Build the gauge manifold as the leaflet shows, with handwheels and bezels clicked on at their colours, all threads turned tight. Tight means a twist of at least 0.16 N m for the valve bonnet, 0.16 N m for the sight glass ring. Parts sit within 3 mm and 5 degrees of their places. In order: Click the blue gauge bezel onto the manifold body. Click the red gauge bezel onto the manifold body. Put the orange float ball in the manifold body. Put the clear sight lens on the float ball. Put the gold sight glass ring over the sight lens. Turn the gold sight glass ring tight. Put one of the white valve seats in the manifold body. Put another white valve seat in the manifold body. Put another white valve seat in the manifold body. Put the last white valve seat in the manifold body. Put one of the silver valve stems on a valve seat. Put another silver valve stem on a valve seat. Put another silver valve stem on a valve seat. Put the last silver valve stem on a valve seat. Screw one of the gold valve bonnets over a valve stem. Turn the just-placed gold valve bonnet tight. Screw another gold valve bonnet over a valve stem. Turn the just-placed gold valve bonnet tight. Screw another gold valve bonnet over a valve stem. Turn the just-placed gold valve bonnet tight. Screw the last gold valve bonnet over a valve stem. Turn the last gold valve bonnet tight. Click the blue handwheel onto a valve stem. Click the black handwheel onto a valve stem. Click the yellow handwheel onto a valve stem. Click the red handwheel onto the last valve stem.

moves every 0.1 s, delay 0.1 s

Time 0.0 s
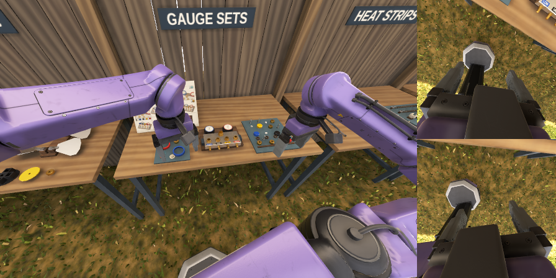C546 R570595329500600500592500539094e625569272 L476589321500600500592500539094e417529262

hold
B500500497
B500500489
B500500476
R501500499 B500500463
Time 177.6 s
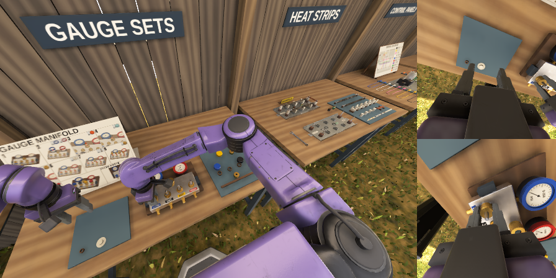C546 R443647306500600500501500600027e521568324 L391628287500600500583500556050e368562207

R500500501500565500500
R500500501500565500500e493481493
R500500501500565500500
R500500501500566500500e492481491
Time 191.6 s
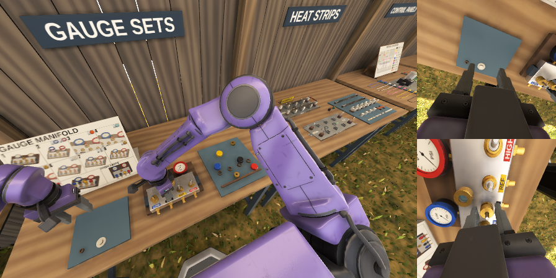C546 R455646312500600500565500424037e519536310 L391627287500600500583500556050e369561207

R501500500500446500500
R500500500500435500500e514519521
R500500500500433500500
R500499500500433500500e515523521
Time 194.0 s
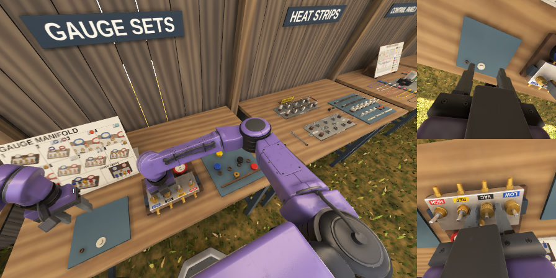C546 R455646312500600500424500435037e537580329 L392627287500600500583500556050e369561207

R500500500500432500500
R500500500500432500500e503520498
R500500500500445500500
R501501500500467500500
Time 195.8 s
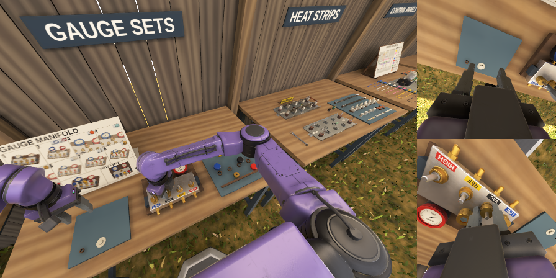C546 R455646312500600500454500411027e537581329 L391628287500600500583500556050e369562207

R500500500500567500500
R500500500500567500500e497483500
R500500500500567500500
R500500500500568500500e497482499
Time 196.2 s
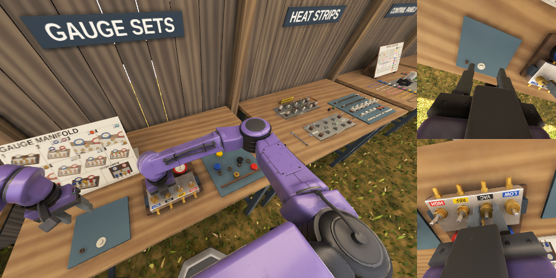C546 R455646312500600500404500472027e536575330 L391628287500600500583500556050e369562207

R500500500500568500500
R500500500500568500500e497481498
R500500500500567500500e495481497
R501500500500567500500
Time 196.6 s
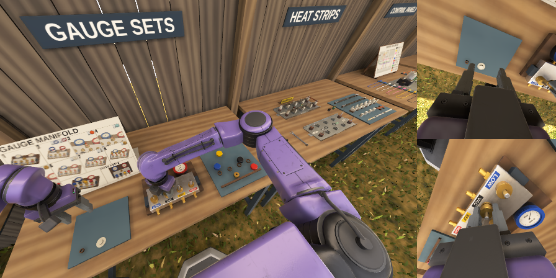C546 R455647312500600500414500552027e534568329 L391628287500600500583500556050e369562207

R501500500500567500500e493479495
R501500500500568499500e494481495
R501500500500568499500
R501500500500568500500e493479493
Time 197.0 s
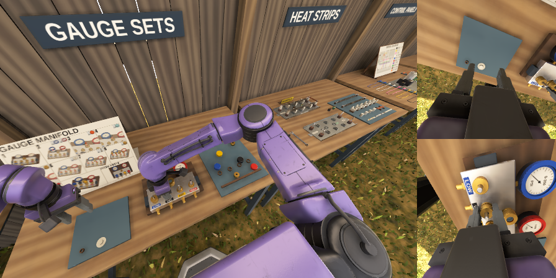C546 R455647312500600500479500598027e532561327 L392628287500600500583500556050e369562207

R501500500500567500500
R501500500500567500500e490478490
R501500500500567499500
R501500500500567500500e489478488
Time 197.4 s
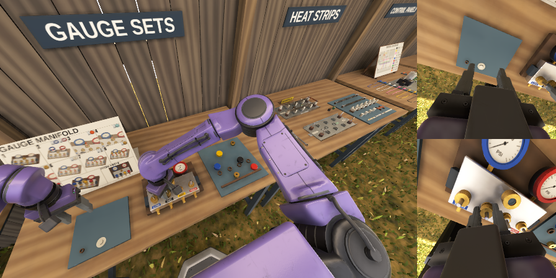C546 R455647312500600500557500582027e529552324 L392628287500600500583500556050e369562207

R501500500500568500500
R500500500500568500500e488478485
R500500500500568500500
R500500500500567500500e487479482
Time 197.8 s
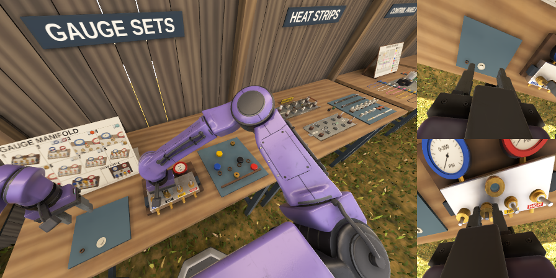C546 R455647312500600500599500514027e524544318 L392628287500600500583500556050e369562207

R500500500500567500500
R500500500500567500500e486480479
R500499500500555500500
R500499500500533500500
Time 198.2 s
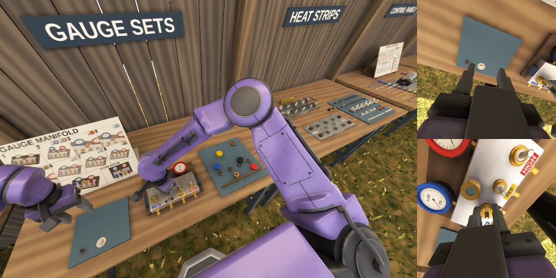C546 R455647312500600500578500438027e519537311 L391628287500600500583500556050e369562207

R500499500500513500500
hold
hold
hold
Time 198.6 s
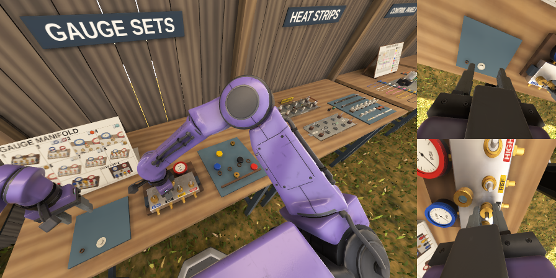C546 R455647312500600500565500424027e518536310 L392628287500600500583500556050e369562207

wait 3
R500498500
hold
hold
R500498500500500500510
R500498500500500500509
hold
hold
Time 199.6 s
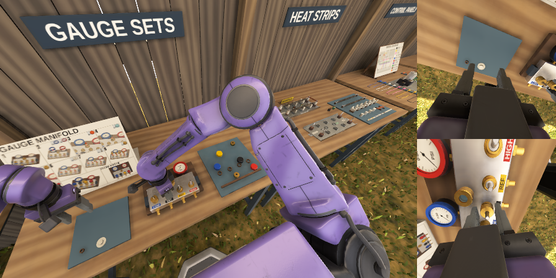C546 R455646312500600500565500424036e518536310 L391628287500600500583500556050e369562207

R500501500500488500500
R500501500500466500500e509511513
R500500500500446500500
R501500500500436500500e516522523
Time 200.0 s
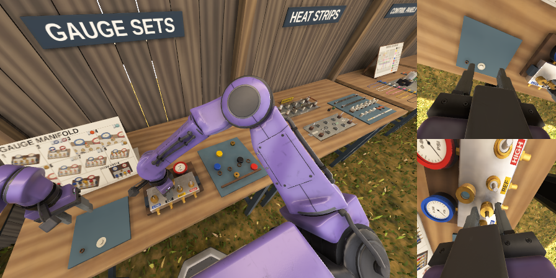C546 R455646312500600500586500448036e521539313 L392628287500600500583500556050e369562207

R501500500500433500500
R501501500500433500500e515525521
R500500500500433500500
R500500500500433500500e513525517
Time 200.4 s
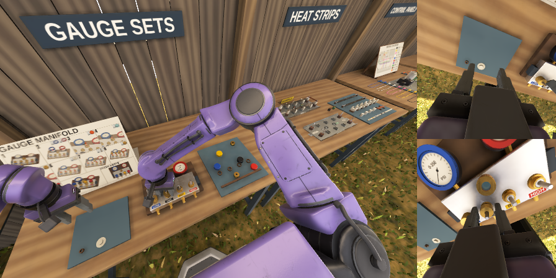C546 R455646312500600500599500517036e525544318 L391627287500600500583500556050e369562207

R500500500500433500500
R501501500500433500500e510524513
R501500500500433500500e509523511
R500500500500433500500e510526511
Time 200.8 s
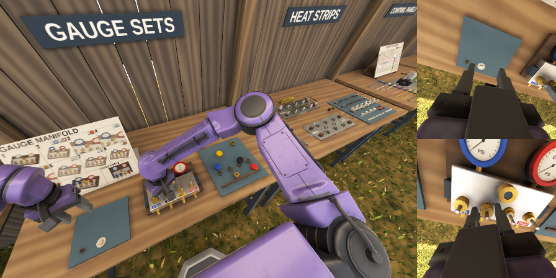C546 R455646312500600500547500588036e530555325 L391628287500600500583500556050e369562207

R500500500500433500500
R500501500500433500500e506523507
R500500500500433500500
R500500500500432500500e508523506
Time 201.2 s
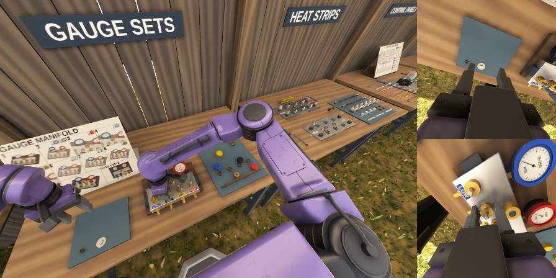C546 R455647312500600500468500595036e532563328 L391628287500600500583500556050e369562207

R500500500500432500500
R500500500500433500500e506522504
R500500500500433501500
R500500500500433501500e506521503
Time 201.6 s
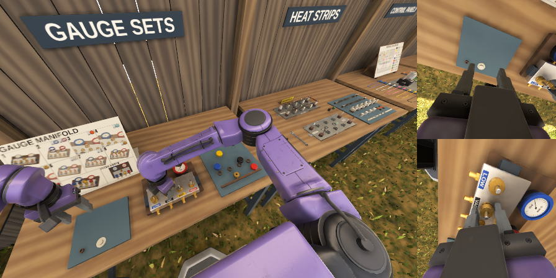C546 R455646312500600500409500541036e534570329 L391627287500600500583500556050e369562207

R501500500500433500500
R501500500500433500500e504522501
R500500500500433500500
R500500500500433501500e503521500
